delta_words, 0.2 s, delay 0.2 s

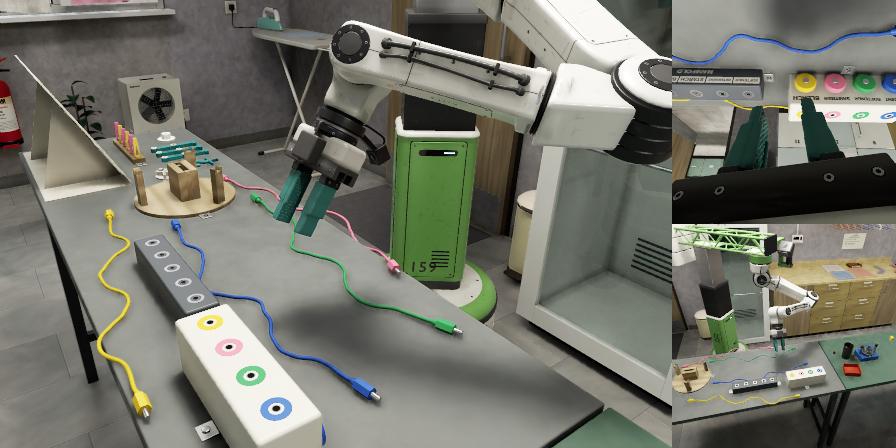R -58 315 673, -44 85 -29, 68 11 -72, 36. Base. Camera 1300, 0 43 90, 100 0 0

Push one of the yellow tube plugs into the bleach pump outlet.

R left 5 down 4 away 8 tipnear 1 cw 2 tipleft 1 B500500500
